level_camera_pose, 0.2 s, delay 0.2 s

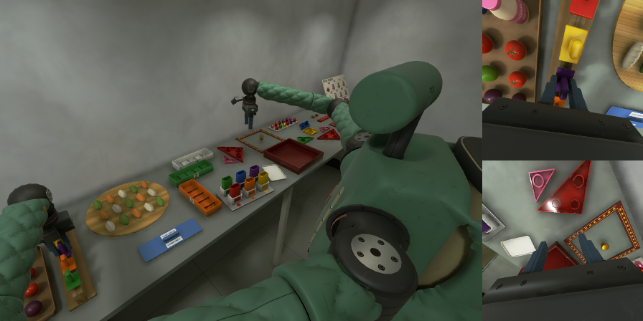R 51 514 1191, 0 100 0, -29 0 96, 60. L -559 635 457, 0 100 0, 74 0 67, 23. Base. Camera 1515, 1 54 84, 100 -2 0
R513628548500600500471500596060 L360659364500600500574500567023 B500500500

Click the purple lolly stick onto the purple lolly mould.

L360657364500600500574500567007
